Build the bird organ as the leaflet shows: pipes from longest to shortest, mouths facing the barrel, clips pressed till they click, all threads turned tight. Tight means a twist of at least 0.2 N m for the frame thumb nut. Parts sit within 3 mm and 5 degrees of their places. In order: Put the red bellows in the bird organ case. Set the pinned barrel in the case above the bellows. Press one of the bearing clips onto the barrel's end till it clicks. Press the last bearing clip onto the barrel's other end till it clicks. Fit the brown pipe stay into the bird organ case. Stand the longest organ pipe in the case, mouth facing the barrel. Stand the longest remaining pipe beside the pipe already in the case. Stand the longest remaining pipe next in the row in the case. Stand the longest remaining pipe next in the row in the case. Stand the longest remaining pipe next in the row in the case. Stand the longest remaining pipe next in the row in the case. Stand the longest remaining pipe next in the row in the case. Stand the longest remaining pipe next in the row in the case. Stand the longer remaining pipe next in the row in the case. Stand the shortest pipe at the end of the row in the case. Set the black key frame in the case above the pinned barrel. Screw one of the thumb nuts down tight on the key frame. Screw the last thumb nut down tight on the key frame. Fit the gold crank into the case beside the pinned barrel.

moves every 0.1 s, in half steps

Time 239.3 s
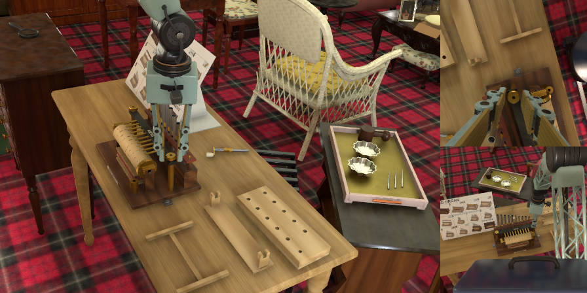C535 R479681501500600500400500492034e419498476

R506464502500498500496
R531462507500482500500
R563474514498466499500
R588494521498450499500
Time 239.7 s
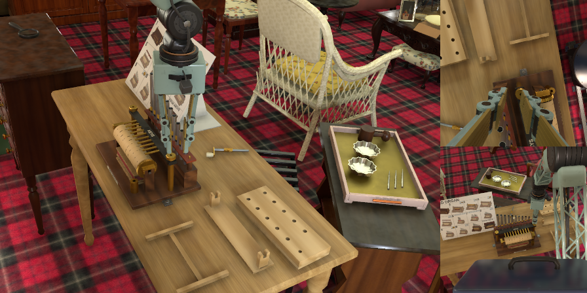C535 R485675502500600500402500480030e418497475

R598504528498440499500
R598512544499436498500
R586510564499436496500
R565512585500436494500
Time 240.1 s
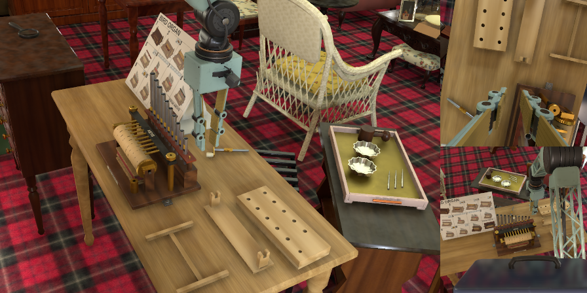C535 R504676511499600499420499440030e427508480

R547520597500436494500
R521538593500436494500
R500552581500436494500
R483568574502438494500
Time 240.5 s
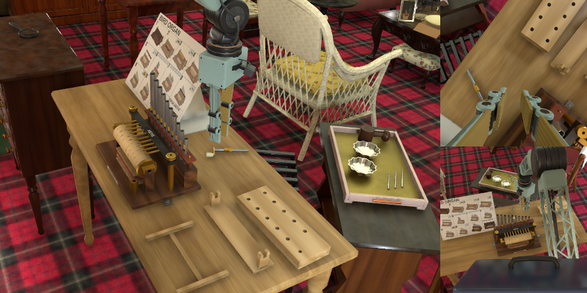C535 R510682529502600498455499411030e431518492

R475578574502438494500
R470580568501442496500
R472570561501448496500
R479552544502462499500
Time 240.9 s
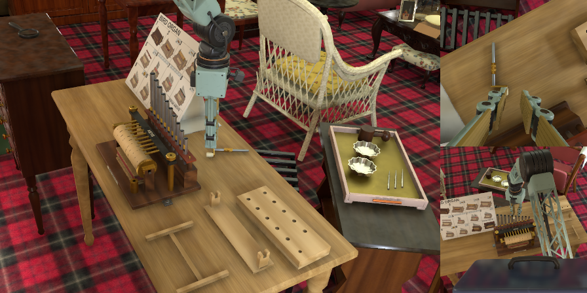C535 R505698543504600498495498400030e432527503

R488530528502476499500
R494514513
hold
hold
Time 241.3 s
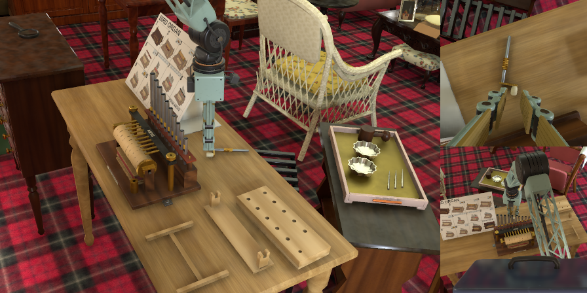C535 R503702547505600499506499400030e432530506

hold
R499510498
R499522498502502501500
R499534498
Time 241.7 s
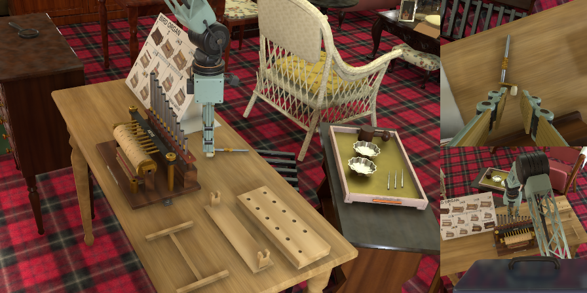C535 R503704547505600500505500400030e433531506

R501536498502502499500
R500530500
R498522499500500500479
R500512500
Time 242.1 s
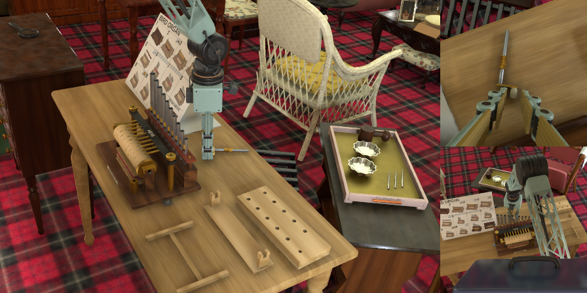C535 R503710546505600501504500400030e435534507

R502506501
R500502500
hold
hold
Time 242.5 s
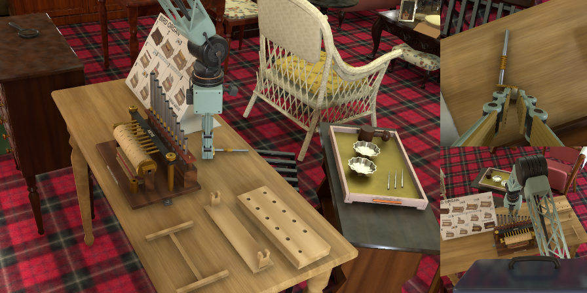C535 R503711546505600501504500400014e436535507

R500484500
R499464498501500502494
R493438490504504514500
R485426481507508527500
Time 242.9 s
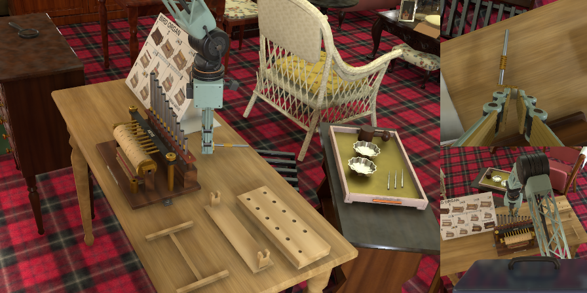C535 R502704546503600501503501400014e434531504

R481412478509510536500
R480404476509510540500
R478400475509510542500
R478400475511510543500
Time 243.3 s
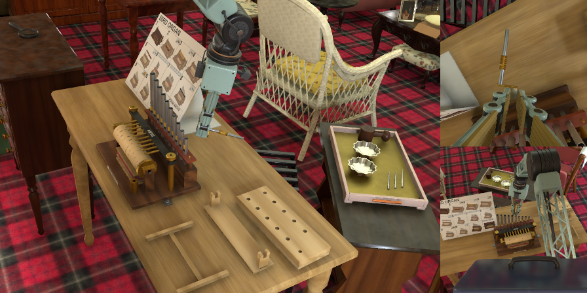C535 R498685541479597507495507400014e436526494

R479400473511510543500
R479400473511510543500
R477402473510510545500
R477402473510510545500
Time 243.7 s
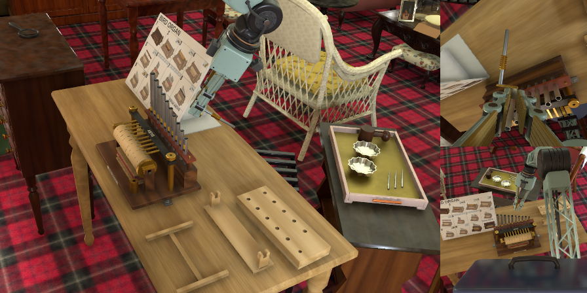C535 R494665535455588516486511402014e440525484

R477408471510510545500
R474416468510510545500
R467432462510510545500
R461444454511508543500
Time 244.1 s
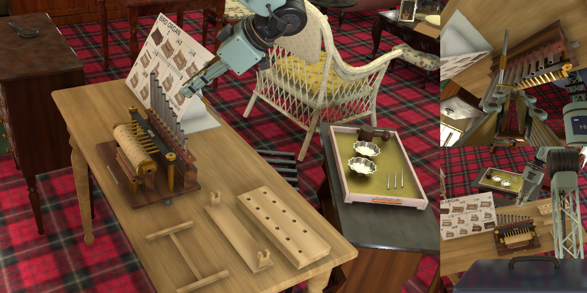C535 R488647529435572525475512404014e445528476

R454458441511508543500
R447468431508510544500
R440480425508510544500
R438492420511508543500
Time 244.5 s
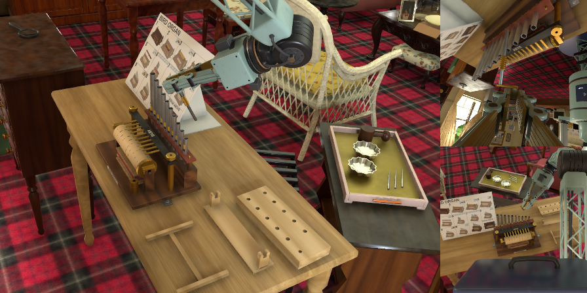C535 R478640516421550535465510407014e450531464

R436498417509508542500
R436500417509508542500
R442504425509506540500
R450512434508506538500
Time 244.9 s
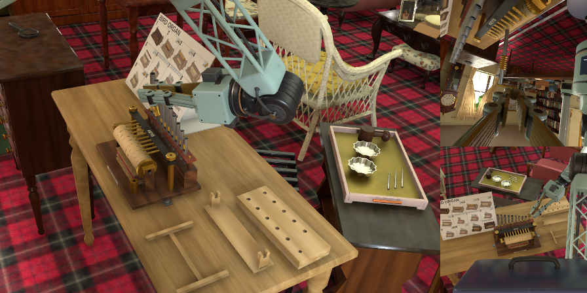C535 R465640500414524545455506411014e456536451

R458524444507504535500
R464538452507502527500
R473568463504500516500
R477592473
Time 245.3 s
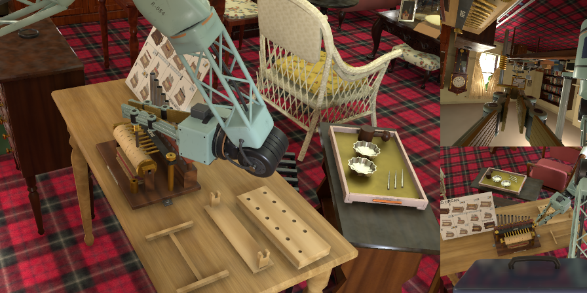C535 R457648490413505548452501413014e463548444

R487602486
R495594495
R501570498
R500544500
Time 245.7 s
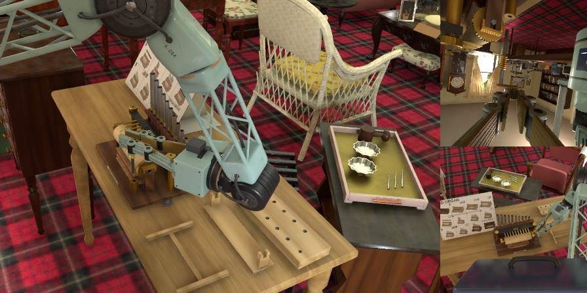C535 R455667488412503547453500412014e469563444

R500518500
hold
R500500500
hold
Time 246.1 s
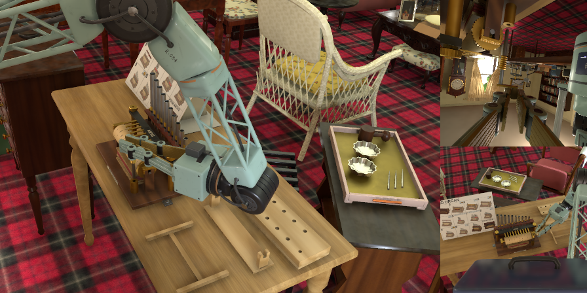C535 R455670488412505548452500412014e469564443

hold
R500504500
R500508500
R500510500
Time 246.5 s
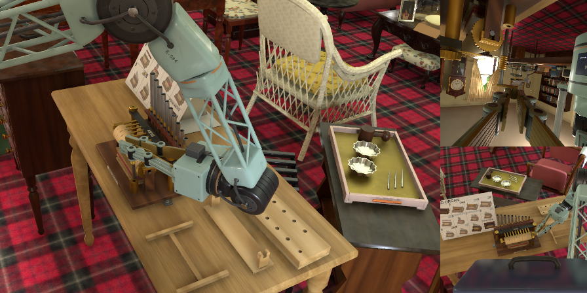C535 R455670488412505548452500412014e470564443

R501510498499498502500
R502510499
R502512501
R500512500
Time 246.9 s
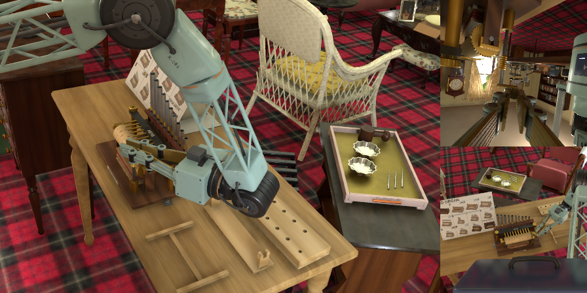C535 R456673488412505547453500412014e470567444

R498512499
R500510500501498498500
R502510501501494498500
R504510501498488499500
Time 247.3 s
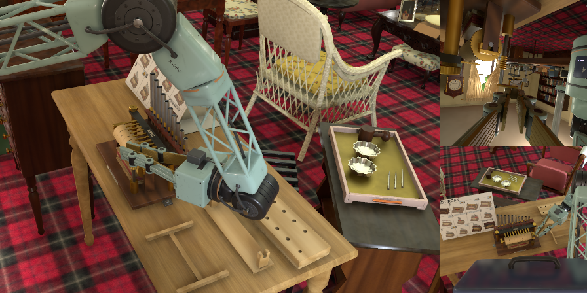C535 R456675487411505545455500411014e471569445

R504510501500486500500
R503510503500488500500
R502510501500490500500
R502510501500490500500
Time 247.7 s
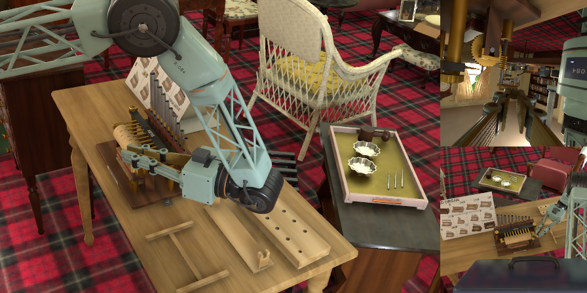C535 R457677488407506537463500407014e472573450

R502510501500488500500
R504510501500488500500
R503512503499488502500
R502512501501490502500
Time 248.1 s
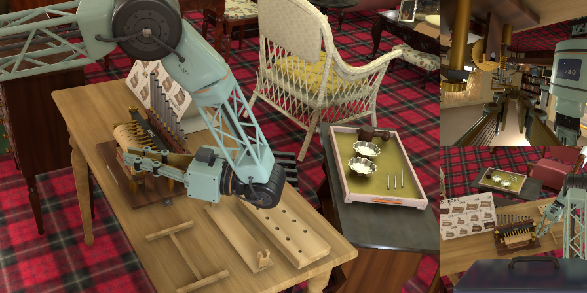C535 R457679488405506529471499404014e472577454

R502510501502492501500
R500508500
R499510502
R500508500
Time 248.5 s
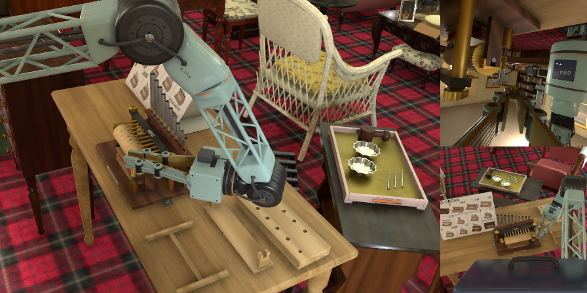C535 R458681488403505526474500403014e473580456

R500500500
hold
hold
hold
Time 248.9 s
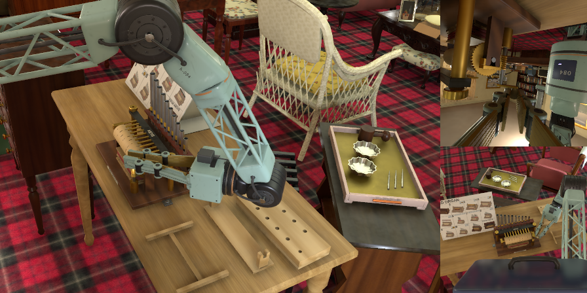C535 R458681488404505526474500403014e473579456

hold
hold
R500500500500500500513
hold
hold
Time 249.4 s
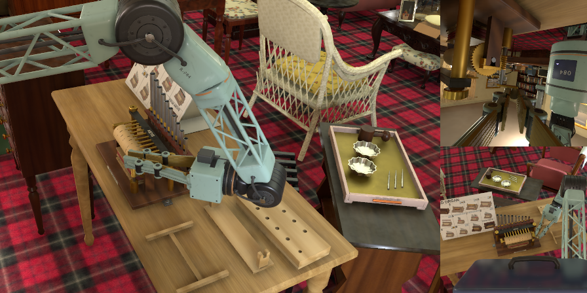C535 R458681488404505526474500403019e473580456

hold
R500498500
R500484500499500498500
R500468500498500493500
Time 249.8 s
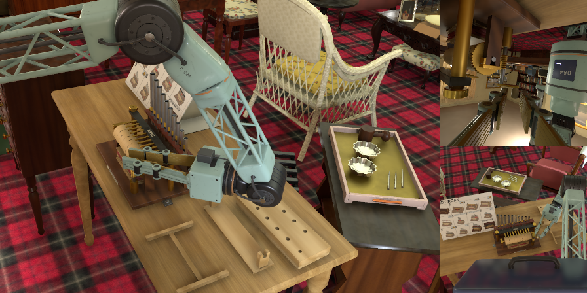C535 R458680488404505526474500403027e472578456

R503448497496500486500
R507438491495500480500
R512426480493500473500
R517420470490500468500
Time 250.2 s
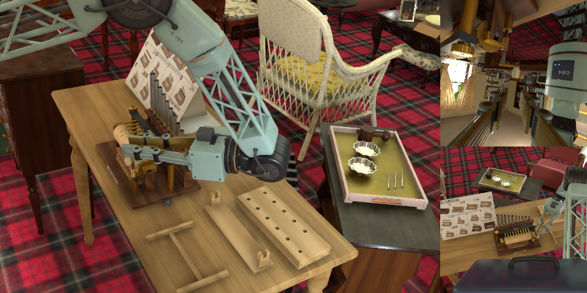C535 R459668486405519526474500404027e466559454

R521416464491500466500
R520418466491498466500
R518436474493498473500
R511456482495498482500
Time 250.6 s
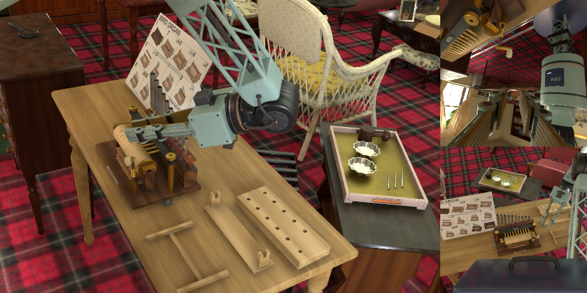C535 R463652479412542525473500404027e454533449

R507480490496498493500
R502492499
hold
hold
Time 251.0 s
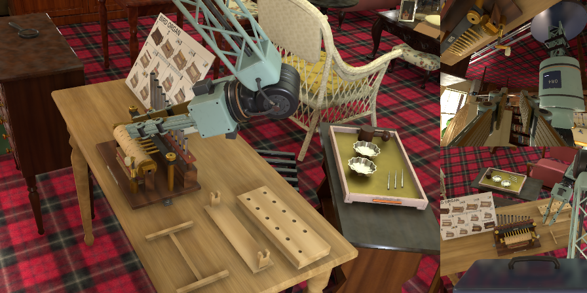C535 R463649478414545523474500404027e452529449

hold
hold
hold
hold
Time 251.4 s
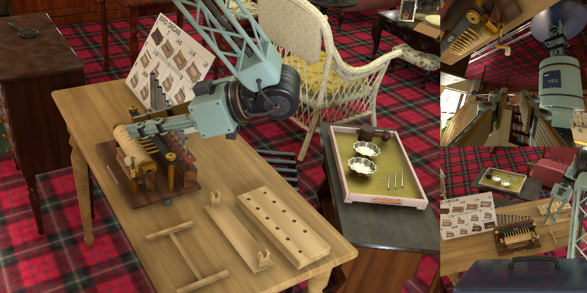C535 R463649478414545523474499403027e452529449

hold
hold
hold
hold
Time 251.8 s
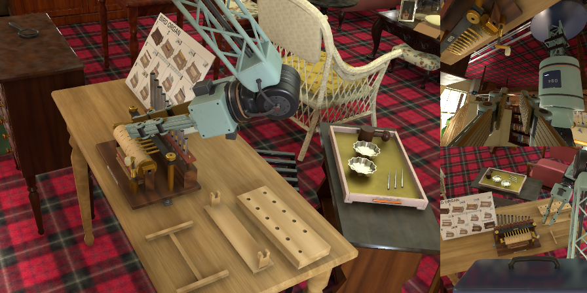C535 R463649478414545523474499403027e452529449

hold
hold
hold
hold
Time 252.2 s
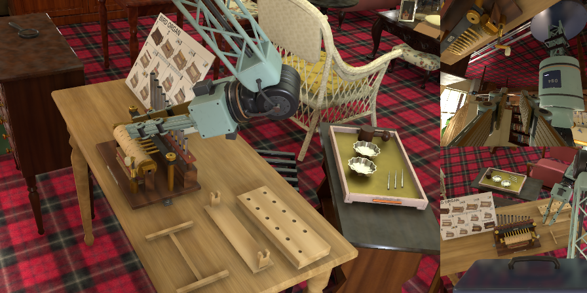C535 R463649478414545523474499403027e452529449

done
